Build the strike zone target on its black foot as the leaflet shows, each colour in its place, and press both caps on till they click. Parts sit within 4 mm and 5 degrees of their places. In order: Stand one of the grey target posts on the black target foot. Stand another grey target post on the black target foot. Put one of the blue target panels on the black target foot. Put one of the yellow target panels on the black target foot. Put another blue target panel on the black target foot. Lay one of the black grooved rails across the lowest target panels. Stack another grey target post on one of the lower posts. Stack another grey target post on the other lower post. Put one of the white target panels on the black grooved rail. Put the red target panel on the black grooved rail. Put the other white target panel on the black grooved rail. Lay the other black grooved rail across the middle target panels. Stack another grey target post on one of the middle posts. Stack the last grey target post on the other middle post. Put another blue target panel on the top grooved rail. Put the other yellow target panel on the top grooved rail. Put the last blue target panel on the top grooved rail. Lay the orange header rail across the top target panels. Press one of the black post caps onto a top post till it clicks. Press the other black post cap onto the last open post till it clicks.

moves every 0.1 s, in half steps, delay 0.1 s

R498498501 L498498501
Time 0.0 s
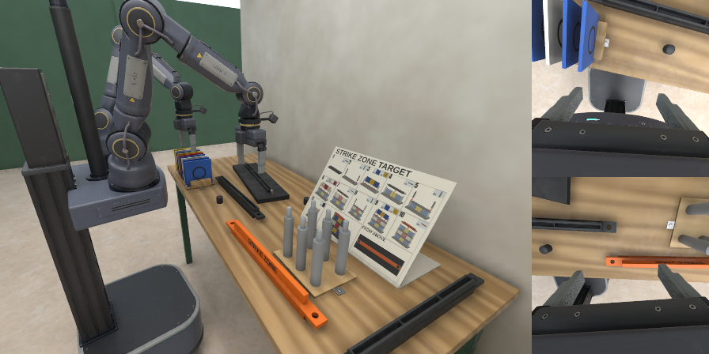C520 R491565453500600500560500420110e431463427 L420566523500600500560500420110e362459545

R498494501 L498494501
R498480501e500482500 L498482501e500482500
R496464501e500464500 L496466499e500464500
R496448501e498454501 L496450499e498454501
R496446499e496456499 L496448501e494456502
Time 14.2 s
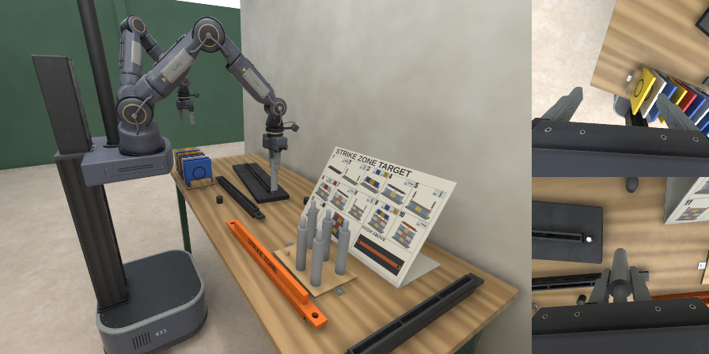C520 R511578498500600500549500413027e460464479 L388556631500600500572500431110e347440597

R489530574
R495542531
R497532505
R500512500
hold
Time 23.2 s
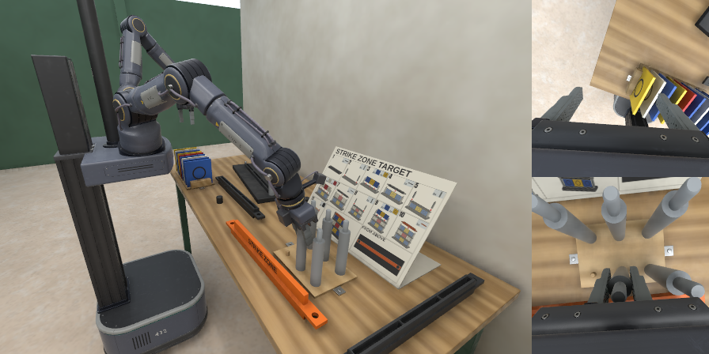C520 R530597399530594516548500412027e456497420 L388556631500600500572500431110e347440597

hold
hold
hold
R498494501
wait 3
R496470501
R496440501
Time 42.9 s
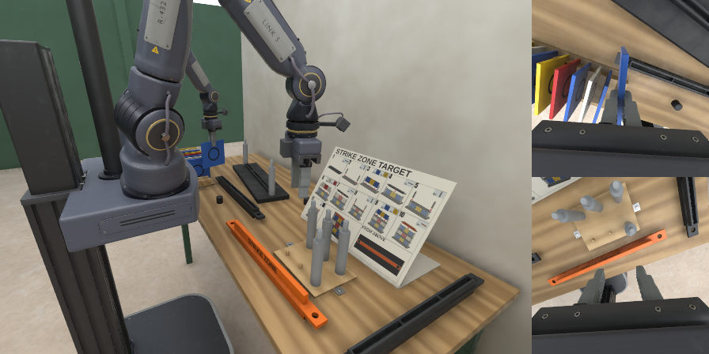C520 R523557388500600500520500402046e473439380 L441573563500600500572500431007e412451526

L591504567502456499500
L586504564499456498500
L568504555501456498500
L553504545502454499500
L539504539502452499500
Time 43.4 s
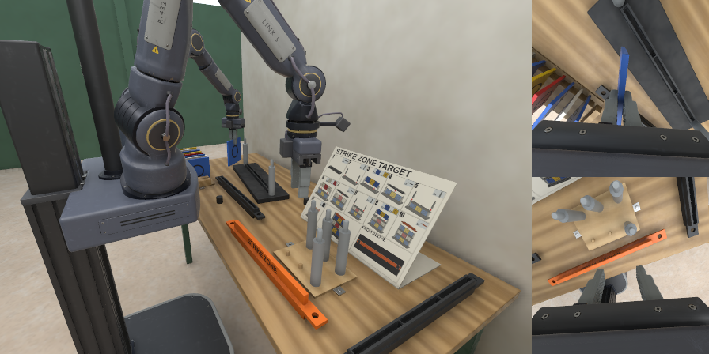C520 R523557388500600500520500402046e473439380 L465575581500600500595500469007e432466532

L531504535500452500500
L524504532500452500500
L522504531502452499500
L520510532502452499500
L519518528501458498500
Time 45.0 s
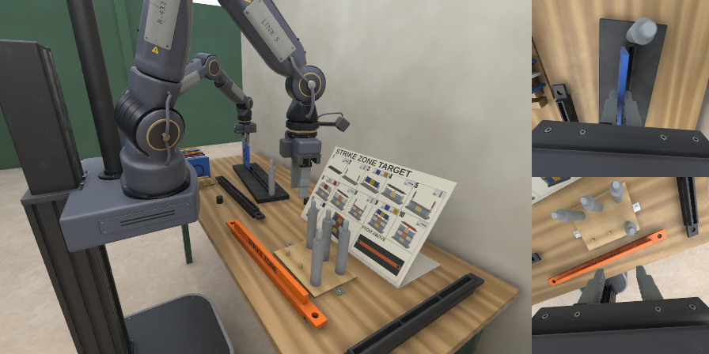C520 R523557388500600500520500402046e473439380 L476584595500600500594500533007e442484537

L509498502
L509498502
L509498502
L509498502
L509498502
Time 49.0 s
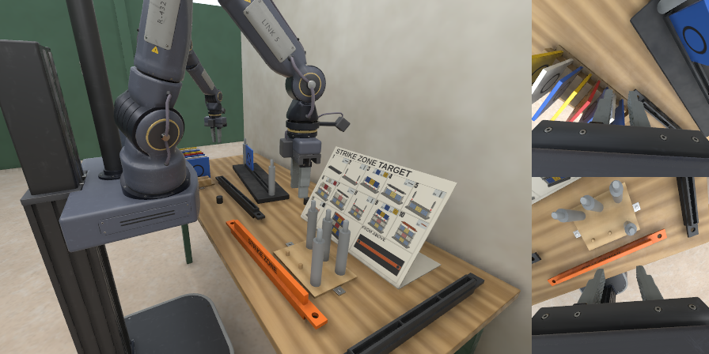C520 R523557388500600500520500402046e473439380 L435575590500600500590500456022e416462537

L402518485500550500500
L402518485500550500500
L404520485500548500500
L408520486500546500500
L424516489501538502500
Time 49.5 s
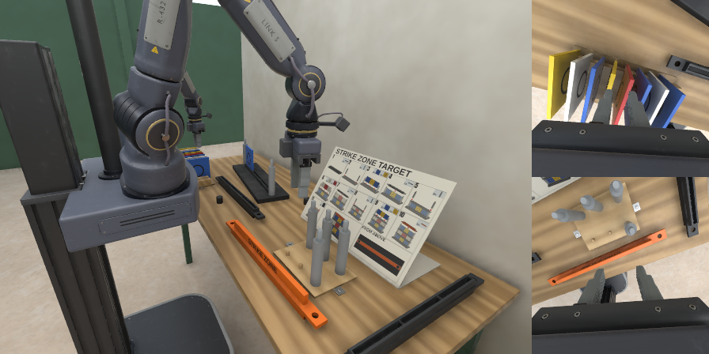C520 R523557388500600500520500402046e473439380 L410581586501600500562500422022e400461539

L448508493501526502500
L472504496500514500500
L491500497500506500500
hold
hold
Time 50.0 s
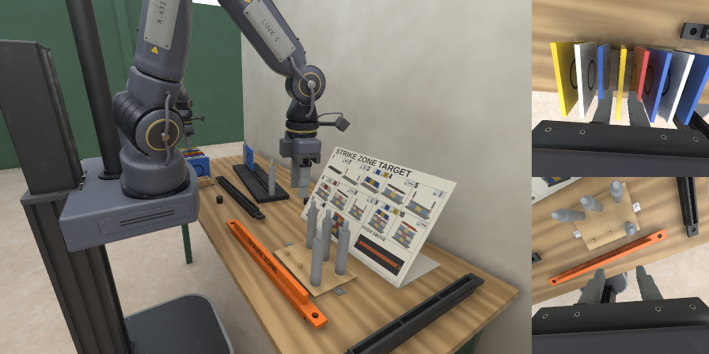C520 R523557388500600500520500402046e473439380 L401583585500600500548500412022e393461539

hold
hold
L499520498
L500542500
L500550500
L500542500500500500478
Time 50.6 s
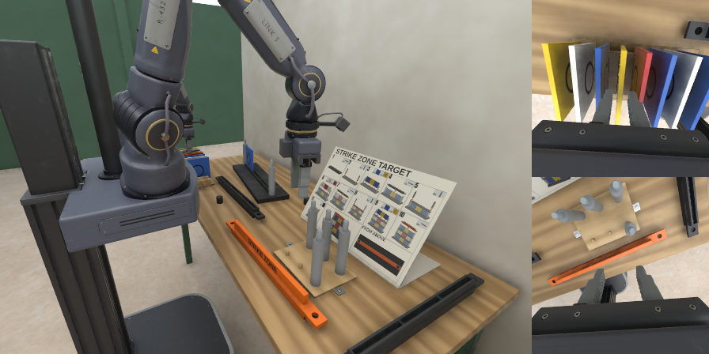C520 R523557388500600500520500402046e473439380 L401590585500600500548500412022e394465543

L499524498
L498510499
hold
hold
hold
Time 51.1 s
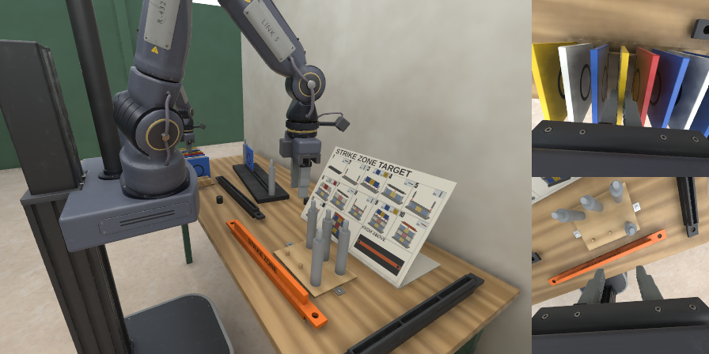C520 R523557388500600500520500402046e473439380 L401594585500600500548500412008e394468545

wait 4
L499496498
hold
hold
hold
L499470498
L499440498
L499410498
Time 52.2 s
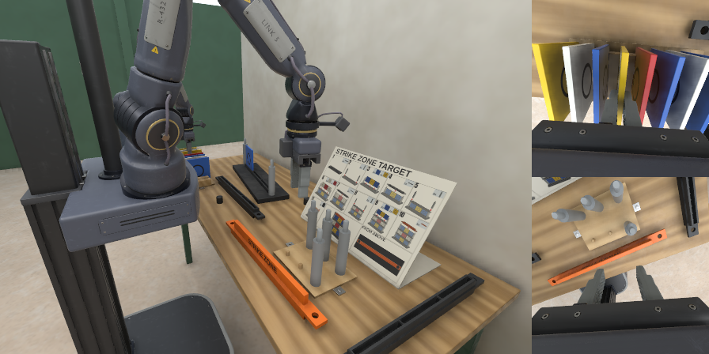C520 R523557388500600500520500402046e473439380 L401588585500600500548500412007e394464542

L501390496
L510378497500496500500
L522380498500492500500
L547394496500484500500
L572416495500476500500
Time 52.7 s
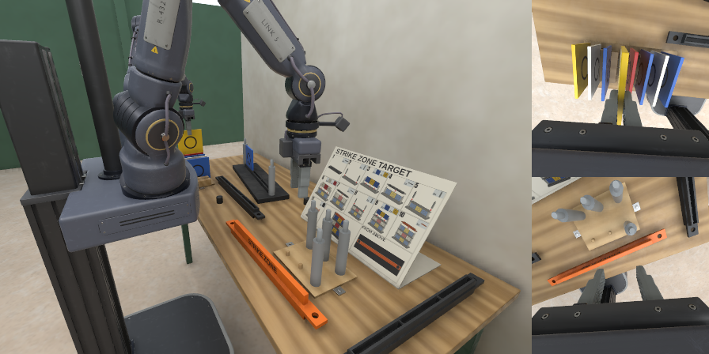C520 R523557388500600500520500402046e473439380 L406559585500600500553500415007e392449527

L599448496499466498500
L613482494499462498500
L617512492500460500500
L617526492500460500500
L611536488499458498500
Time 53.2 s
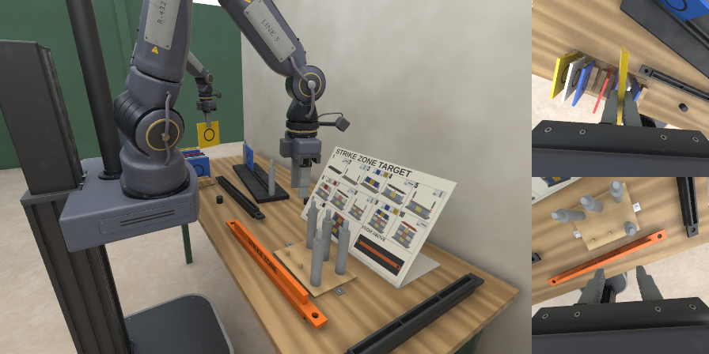C520 R523557388500600500520500402046e473439380 L432555584499600500576500435007e400450527

L609540482501454498500
L605544475502452499500
L604544469500452500500
L596546465499450498500
L587544462501450498500
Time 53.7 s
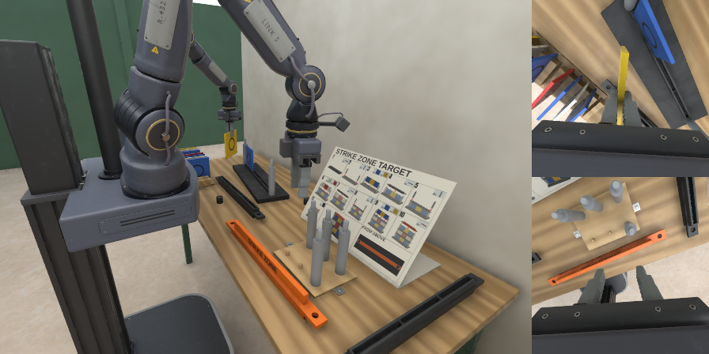C520 R523557388500600500520500402046e473439380 L461566578500600500596500471007e420458531

L579546456502450499500
L574546453500450500500
L567544453500450500500
L561542453499452498500
L548534459499462498500
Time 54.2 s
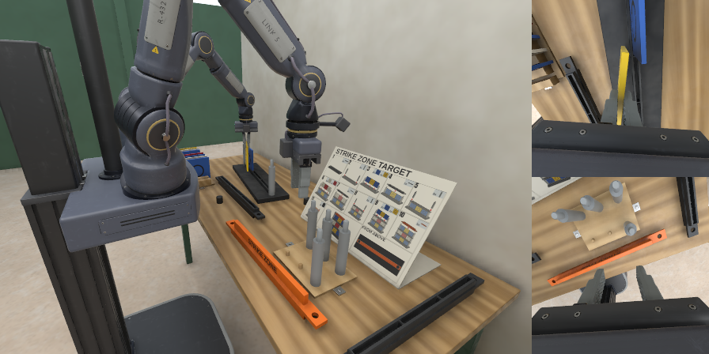C520 R523557387500600500520500402046e473439380 L483580566500600500598500521007e442468525

L531522472500474500500
L514510485500486500500
hold
hold
hold
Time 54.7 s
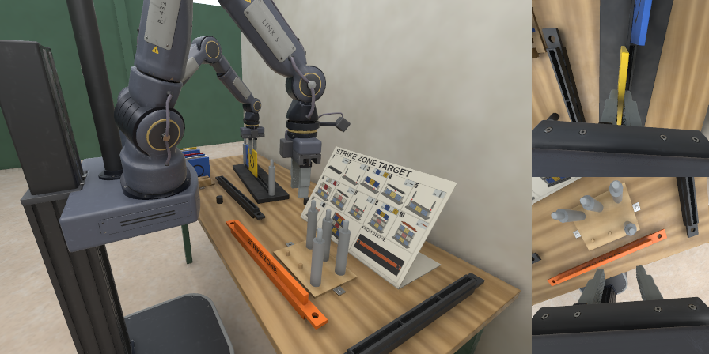C520 R523557387500600500520500402046e473439380 L487583562500600500594500533007e446470523

hold
L502498499
L507498502
L509498502
L507498502
L507498502
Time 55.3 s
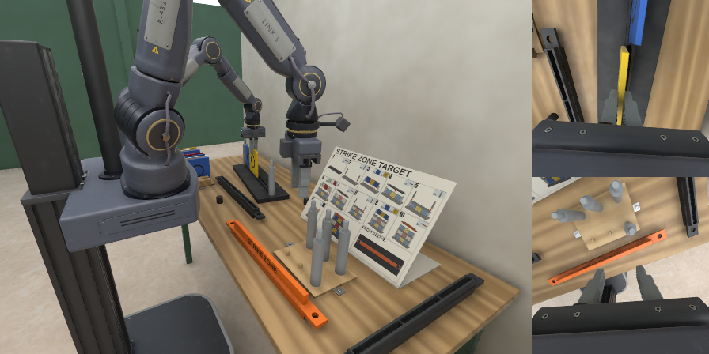C520 R523557387500600500520500402046e473439380 L489583563500600500594500533007e447471523

L507500502
L507500504
L507498504
L507498502
L505498503
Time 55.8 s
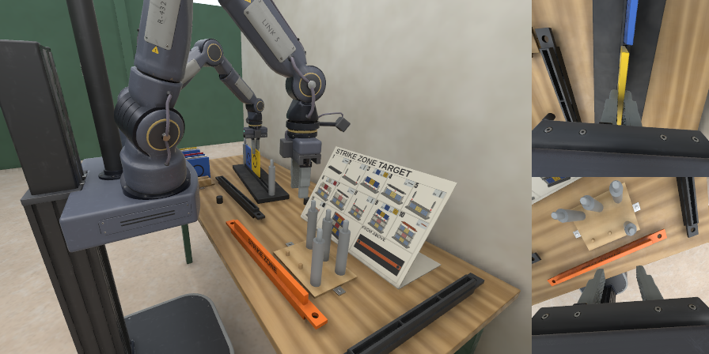C520 R523557387500600500520500402046e473439380 L491583564500600500595500533007e448472524

L502502501
L500506500
L499510498
L498510499
L498510499
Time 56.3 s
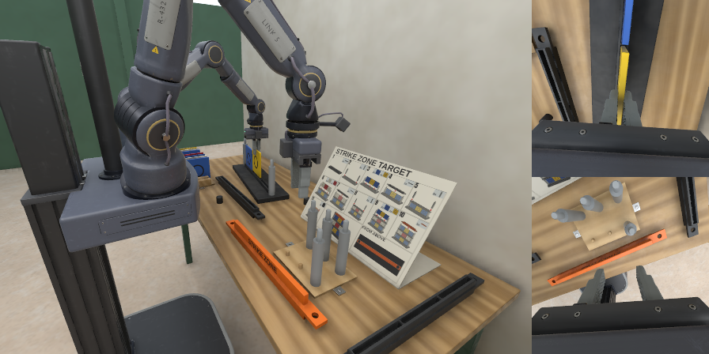C520 R523557387500600500520500402046e473439380 L492585564500600500594500533007e449474524

L498510501
L500508500
L499508498
L499508498
L498510499
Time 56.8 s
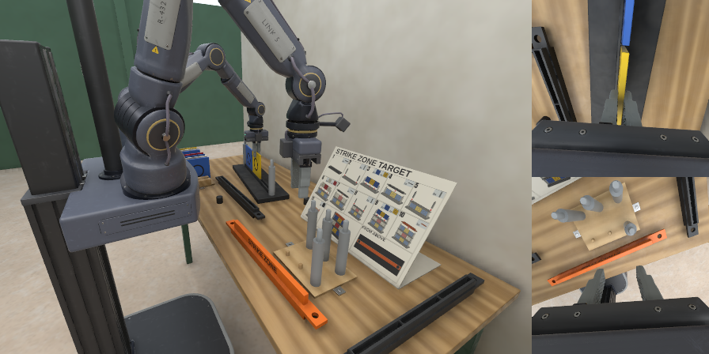C520 R523557387500600500520500402046e473439380 L492588564500600500594500533007e450476525

L498510501
L498508499
L498504499
hold
hold
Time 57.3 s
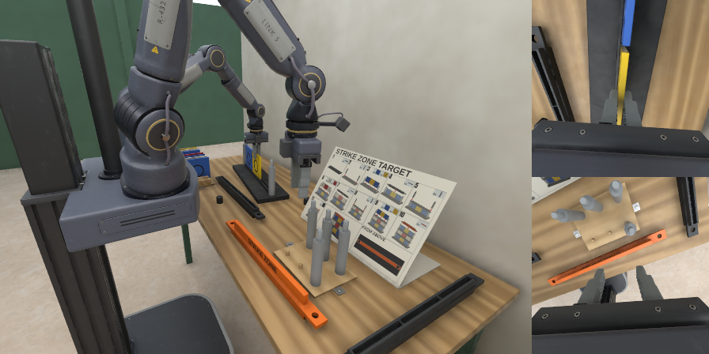C520 R523557387500600500520500402046e473439380 L492590564500600500594500533007e450477525

L498504499500500500515
hold
hold
hold
hold
L498492499
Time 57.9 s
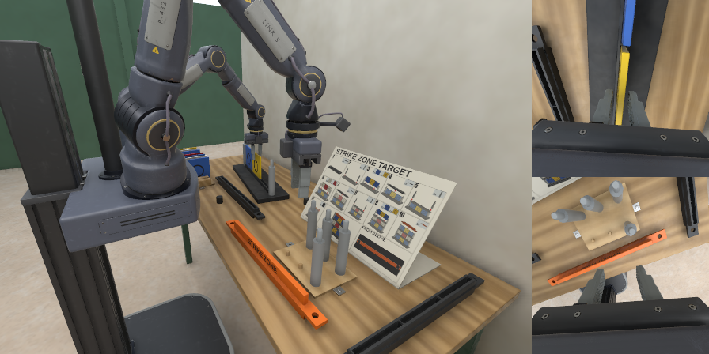C520 R523557388500600500520500402046e473439380 L492591564500600500594500533022e450478525

L498468501
L496442501500502500500
L482424503500516500500
L466426506500532500500
L455446511500544500500
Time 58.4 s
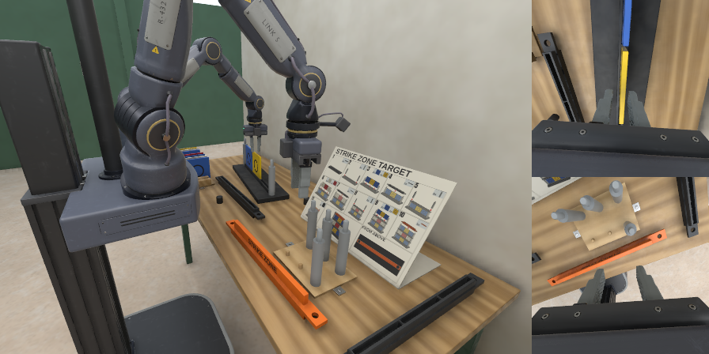C520 R523557387500600500520500402046e473439380 L489577565500600500598500522022e444468524

L450476513500548500500
L446496514500552500500
L443502513500552500500
L438504508500550500500
L427504501500550500500
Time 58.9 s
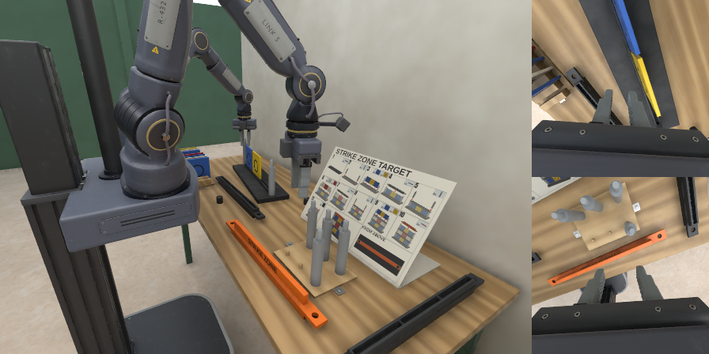C520 R523557388500600500520500402046e473439380 L474574568500600500597500477022e432462528

L410502491500550500500
L395502483500550500500
L382504477500548500500
L379504471501546502500
L378502469501544502500
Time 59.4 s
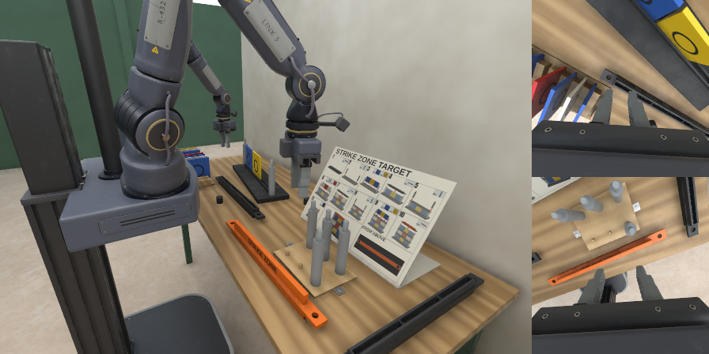C520 R523557387500600500520500402046e473439380 L450576564501600500580500441022e418456529

L376502468500546500500
L378506469500544500500
L388512473500540500500
L423526481500528500500
L459538489501516502500
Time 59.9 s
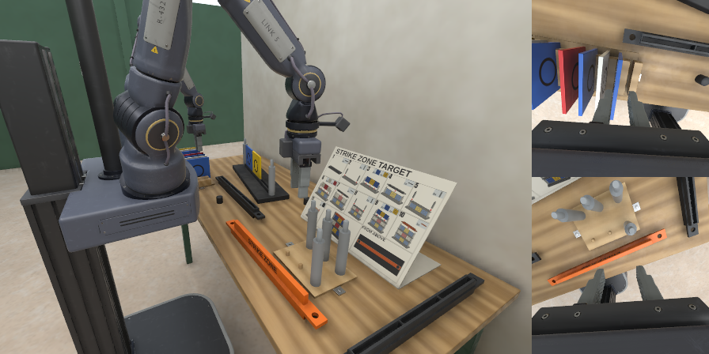C520 R523557387500600500520500402046e473439380 L420578556501600500552500415022e399450527

L486530494
hold
L498500499
hold
hold
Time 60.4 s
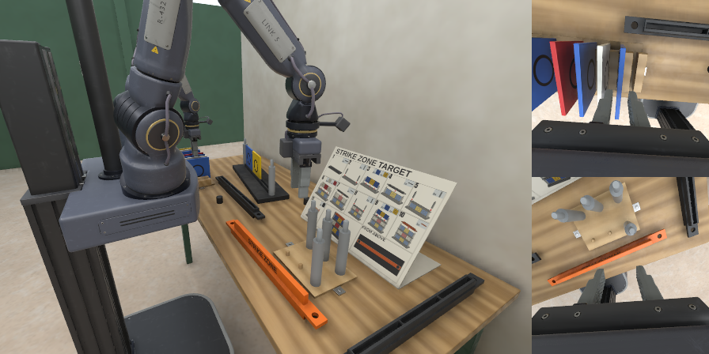C520 R523557388500600500520500402046e473439380 L417583556500600500548500412022e399452530

hold
hold
L500500500
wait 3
L500520500
L501540502
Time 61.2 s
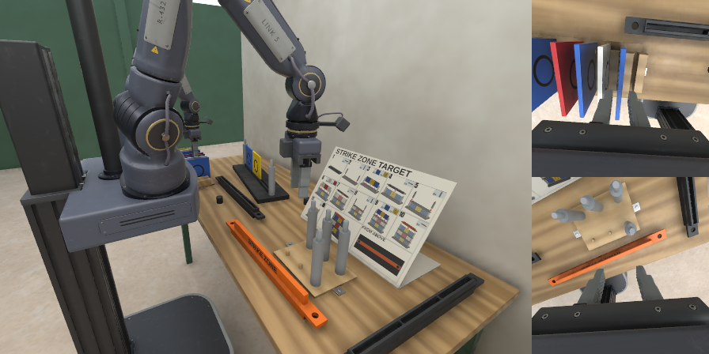C520 R523557388500600500520500402046e473439380 L417583556500600501548500412022e399452530

L501550502
L500542500500500500478
L498526499
L498510499
hold
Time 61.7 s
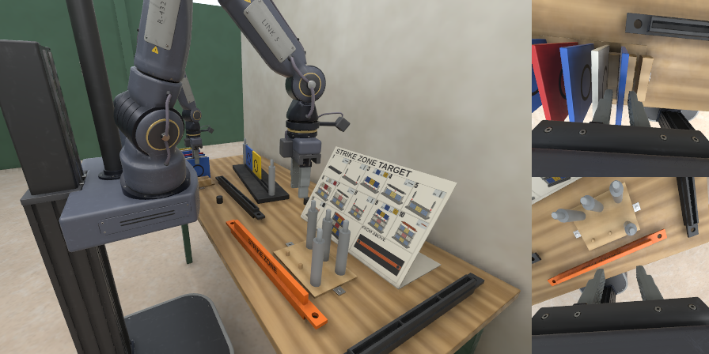C520 R523557388500600500520500402046e473439380 L417593556500600500548500412022e404460538

hold
hold
hold
hold
hold
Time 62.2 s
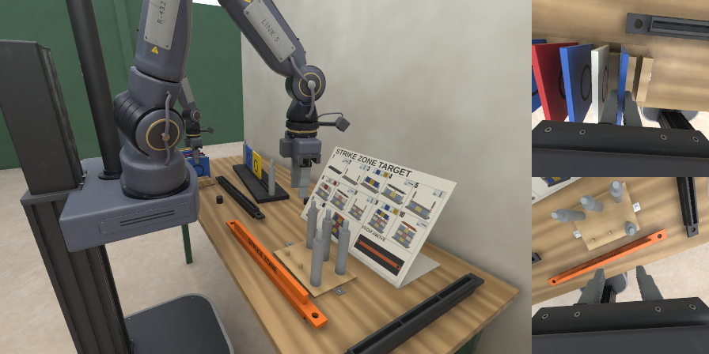C520 R523557388500600500520500402046e473439380 L417594556500600500548500412008e404460538

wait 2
L499474498
L501444498500502500500
L511416495500508500500
L524404491500516500500
L547428484499528498500
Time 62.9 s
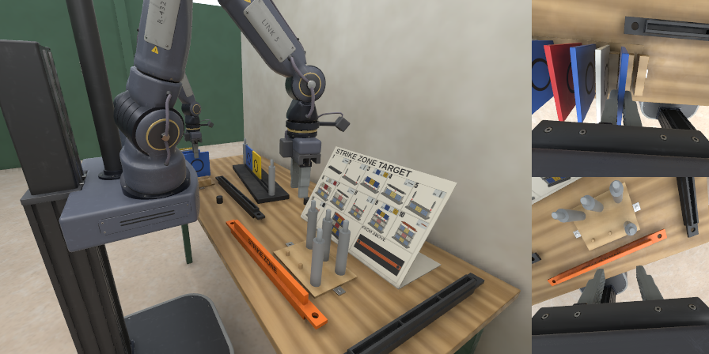C520 R523557388500600500520500402046e473439380 L419581556500600500545500411008e398450527

L564464477500540500500
L578490475500548500500
L578504475500550500500
L576510473500548500500
L575510471500548500500
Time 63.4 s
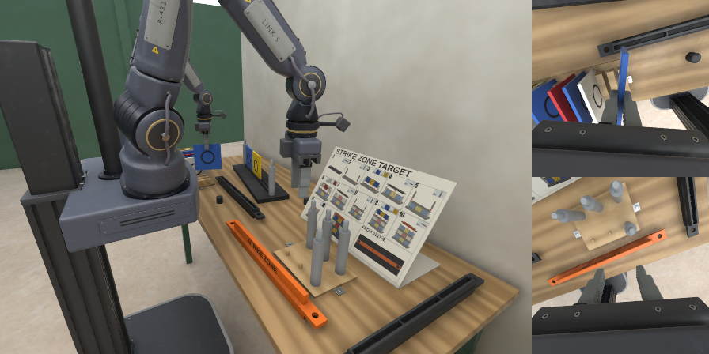C520 R523557388500600500520500402046e473439380 L437575550500600500508500400007e404450526

L577508473499548498500
L577508473499548498500
L578510475500548500500
L576510473500548500500
L576510473499548498500
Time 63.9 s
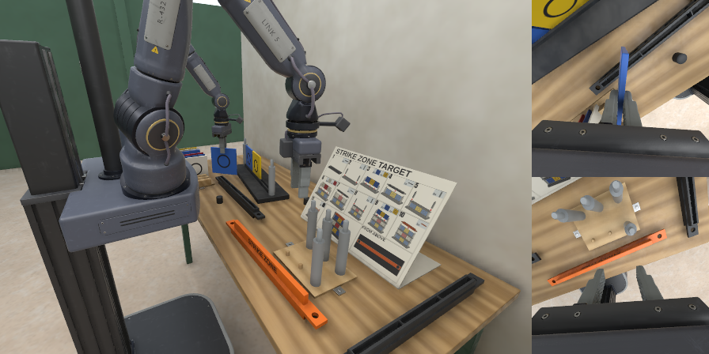C520 R523557388500600500520500402046e473439380 L458578544499600500464500407007e416456530

L577508473499548498500
L577508473502548499500
L576508473502548499500
L577510473500550500500
L576510475500548500500
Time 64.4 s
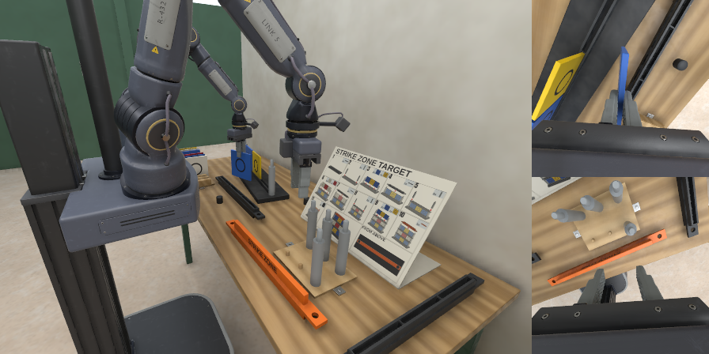C520 R523557387500600500520500402046e473439380 L478581537500600500427500431007e429463531

L574508476499546498500
L570508475499544498500
L557506481499536498500
L540504486502526499500
L519500492
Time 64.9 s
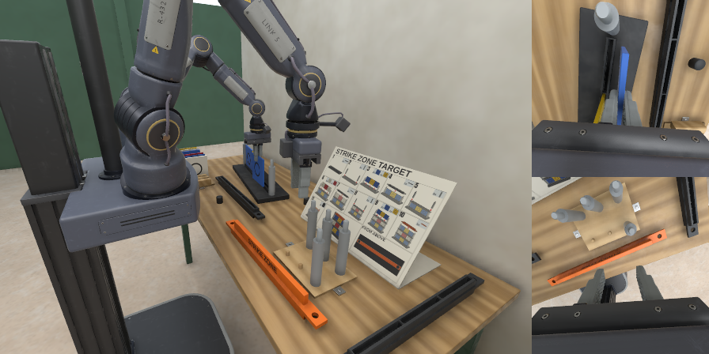C520 R523557387500600500520500402046e473439380 L496583531500600500407500463007e439472531

L507498496500504500500
hold
hold
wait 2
L496498499
hold
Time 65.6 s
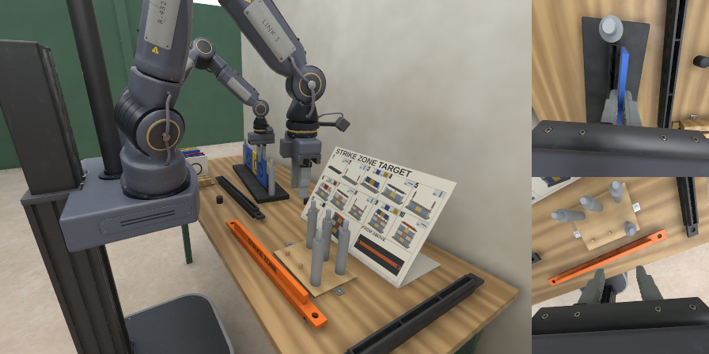C520 R523557387500600500520500402046e473439380 L498583531500600500406500467007e440472531

hold
hold
L500498500
L502498501
L505498503
L507498502
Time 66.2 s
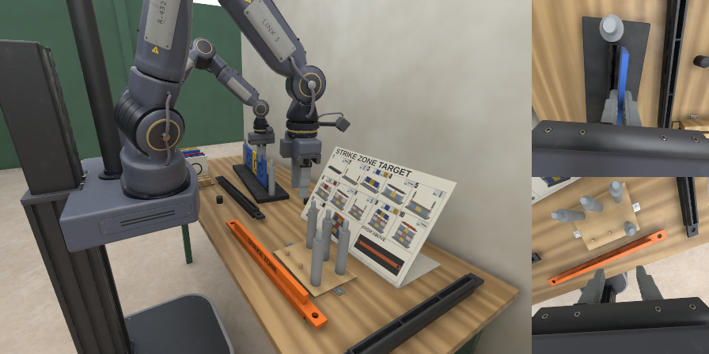C520 R523557387500600500520500402046e473439380 L499583531500600500406500466007e440473531

L507500502
L507500502
L507498504
L507498504
L507498502
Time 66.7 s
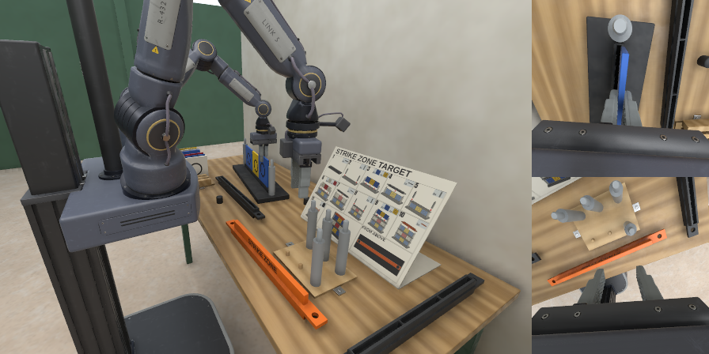C520 R523557387500600500520500402046e473439380 L501583532500600500406500467007e441474531

L507498502
L505500503
L501506502
L498508501
L498510499
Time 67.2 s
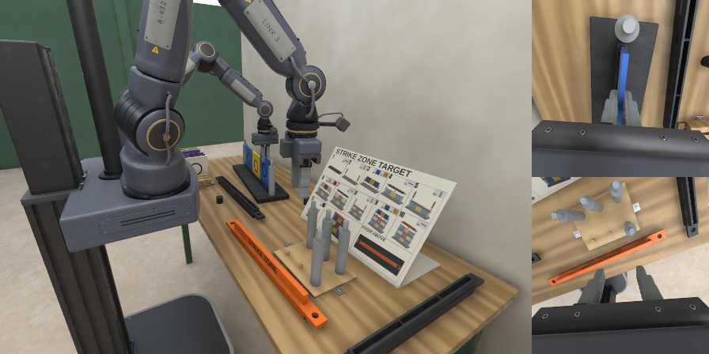C520 R523557387500600500520500402046e473439380 L502585533500600500406500467007e442475532

L498510499
L498508501
L498508499
L498510499
L498510499
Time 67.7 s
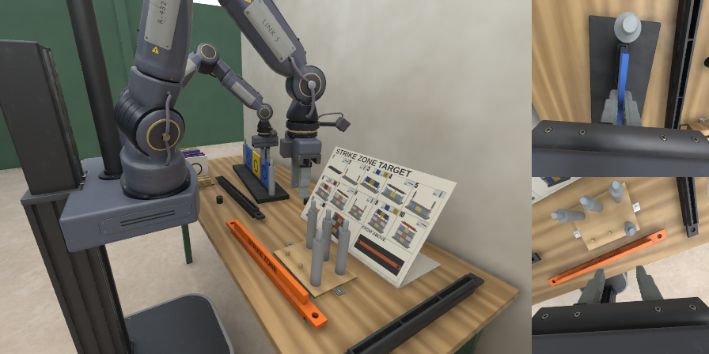C520 R523557387500600500520500402046e473439380 L503587533500600500406500467007e443477532

L498510499
L498510501
L498510501
L498508501
L498498501
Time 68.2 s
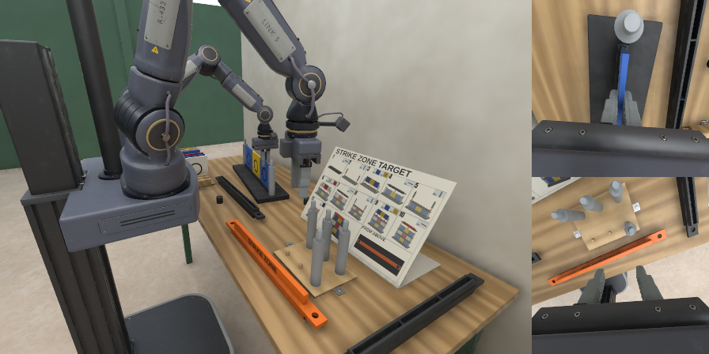C520 R523557387500600500520501402046e473439380 L503590533500600500406500467008e444479532

L498498499
hold
hold
hold
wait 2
L498498499500500500515
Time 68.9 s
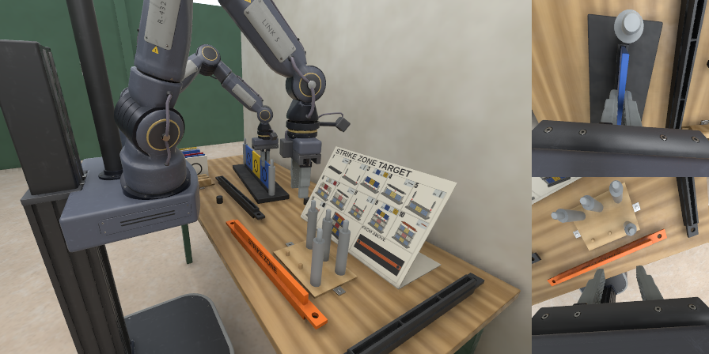C520 R523557387500600500520500402046e473439380 L503590533500600500406500466007e444478532

hold
hold
L498496499
hold
L498498501
L498496501
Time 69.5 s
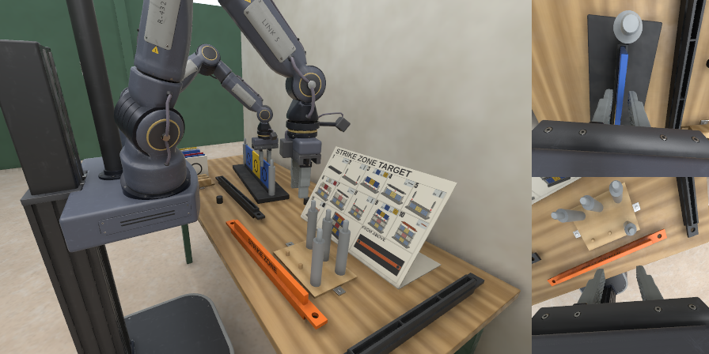C520 R523557387500600500520500402046e473439380 L502589533500600500406500467022e444478532

L498474501
L495448497500500500528
L478424488500498500500
L456416478500494500500
L428436463500490500500
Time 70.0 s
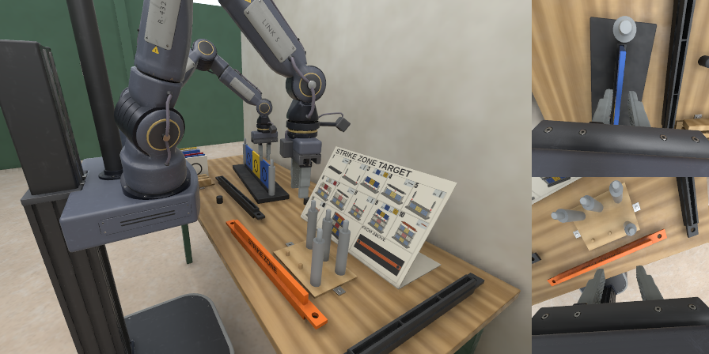C520 R523557387500600500520500402046e473439380 L501580532500600500406500466022e440472531

L406468451498488501500
L399500447498486501500
L401518448498486501500
L414550455500488500500
L433580466500490500500
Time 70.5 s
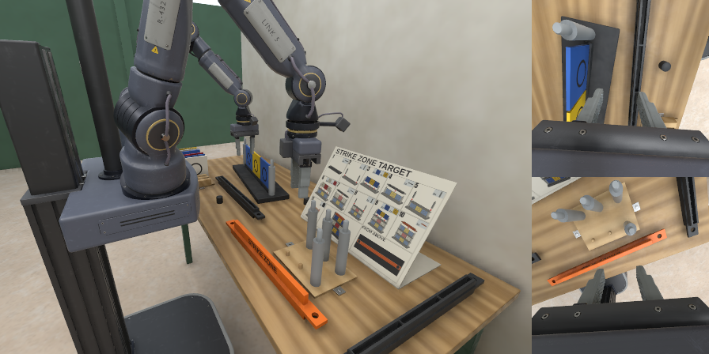C520 R523557387500600500520500402046e473439380 L479573520500600500410500456050e426456525

L463600480
L483602491
L493586498
L498562499500500500500
L498532499
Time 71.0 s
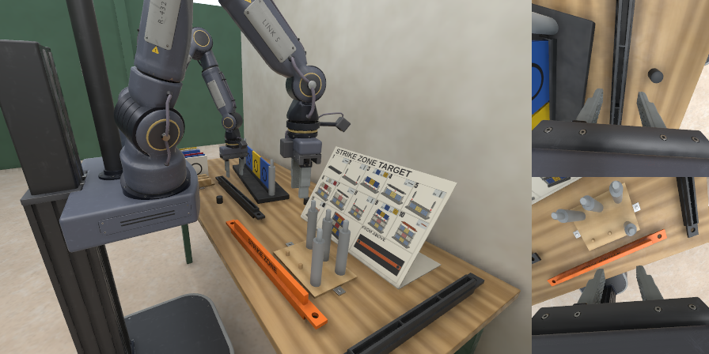C520 R523557388500600500520500402046e473439380 L470597515500600500412500452050e440466525

hold
hold
hold
hold
L500498500
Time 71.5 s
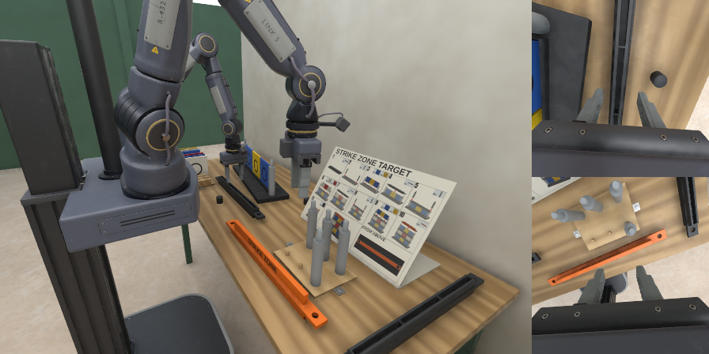C520 R523557387500600500520500402046e473439380 L469601515500600500412500452050e443469525

hold
L500498500
hold
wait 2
L500520500
L501544502
